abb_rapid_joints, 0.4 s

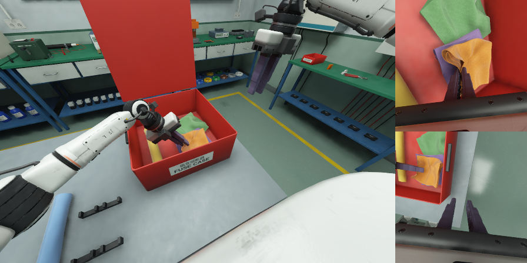R joints 130 64 -114 83 -67 103 20, 451 -406 1077, 0 13 -99, 0 -99 -13, 28. L joints 69 2 -73 61 -94 69 44, 512 -144 845, -6 -54 -84, -12 -83 54, 5. Torso joints 332. Base. Head -25 45. Camera 144 -34 1303, 64 -30 -71, -42 -91 0
T_ROB_R: MoveAbsJ [130.5,63.8,-113.6,83.2,-66.9,102.8,19.9], vmax, fine, tool0;
T_ROB_R: g_MoveTo 28.2;
T_ROB_L: MoveAbsJ [69.3,1.7,-72.7,61.3,-94.0,69.2,44.0], vmax, fine, tool0;
T_ROB_L: g_MoveTo 5.1;
Set_torso [332.0];
Set_base [0.0,0.0,0.0];
Set_head [-25.0,45.0];

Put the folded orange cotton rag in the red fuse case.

T_ROB_L: MoveAbsJ [70.5,1.8,-72.8,58.0,-93.4,71.0,38.6], vmax, fine, tool0;
T_ROB_L: g_MoveTo 4.1;
Set_base [-0.1,0.0,0.0];
